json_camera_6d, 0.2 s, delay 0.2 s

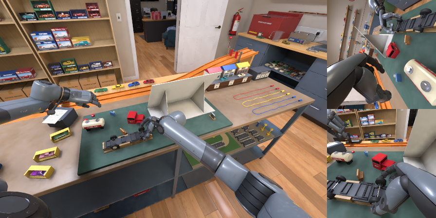R -104 122 721, -61 72 33, -24 -57 79, 44, tips 17 5 124, 27 87 125, 6 44 72, -13 40 64. L -388 -22 746, 4 30 95, -99 16 -1, 31, tips 17 -13 124, 26 -79 125, 6 -44 75, -13 -40 66. Base. Camera 618, 0 -76 -65
{"right": {"position": [-0.104, 0.122, 0.721], "rotation": [-0.755, -0.396, -0.523, -0.245, -0.569, 0.785], "gripper": 0.044, "thumb": [0.017, 0.005, 0.124], "index": [0.027, 0.087, 0.125], "middle": [0.006, 0.044, 0.072], "ring": [-0.013, 0.040, 0.064]}, "left": {"position": [-0.388, -0.022, 0.746], "rotation": [0.155, 0.940, -0.305, -0.987, 0.160, -0.008], "gripper": 0.031, "thumb": [0.017, -0.013, 0.124], "index": [0.026, -0.079, 0.125], "middle": [0.006, -0.044, 0.075], "ring": [-0.013, -0.040, 0.066]}, "base": [0.000, 0.000, 0.000]}

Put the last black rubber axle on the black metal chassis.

{"right": {"position": [-0.103, 0.128, 0.726], "rotation": [-0.755, -0.396, -0.522, -0.245, -0.569, 0.785], "gripper": 0.042, "thumb": [0.017, 0.006, 0.124], "index": [0.027, 0.085, 0.125], "middle": [0.006, 0.044, 0.073], "ring": [-0.013, 0.040, 0.065]}, "left": {"position": [-0.387, -0.022, 0.746], "rotation": [0.155, 0.940, -0.305, -0.987, 0.160, -0.008], "gripper": 0.031, "thumb": [0.017, -0.014, 0.124], "index": [0.026, -0.079, 0.125], "middle": [0.006, -0.044, 0.074], "ring": [-0.013, -0.040, 0.066]}, "base": [0.000, 0.000, 0.000]}
